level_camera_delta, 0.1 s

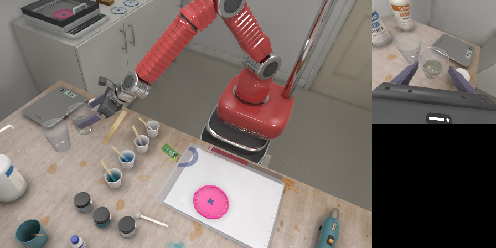R -337 757 733, -77 64 5, 7 0 100, 101. Camera 843, 5 73 68, 100 -7 0

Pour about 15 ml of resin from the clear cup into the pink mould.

R481517501500500500500
